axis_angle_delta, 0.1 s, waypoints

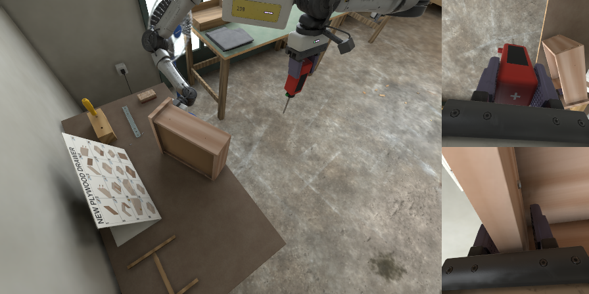R 539 -309 971, 94 -35 0, 35 94 -3, 40. L 549 163 1334, 13 15 -98, 61 -79 -4, 42. Base. Camera 1087 9 1700, -53 -6 -85, -18 98 5

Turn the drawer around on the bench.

right position: -0.4 0.2 0.1; rotation: 0.06 0.53 -0.84 0.2
left position: 0.0 0.0 0.1; rotation: -0.02 0.64 0.77 0.4; gripper: 3.2
base: 0.0 0.0 0.0
